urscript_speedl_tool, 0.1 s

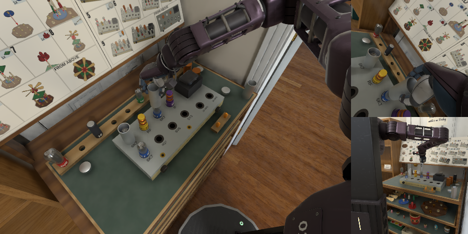R -72 424 387, 2 100 2, -94 1 35, 32, tips 13 16 104, 20 60 105, 5 60 105, -9 35 47, -18 35 43. Base. Camera 614, -1 83 56, 100 1 0

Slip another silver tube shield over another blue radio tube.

speedl(in_tool([0.011, 0.005, 0.106, 0.00, 0.00, 0.00]), a=5)
rq_move(202)
set_thumb([0.000, 0.000, 0.000])
set_index([0.000, 0.000, 0.000])
set_middle([0.000, 0.000, 0.000])
set_ring([0.000, 0.000, 0.000])
set_little([0.000, 0.000, 0.000])
set_base([0.000, 0.000, 0.00])
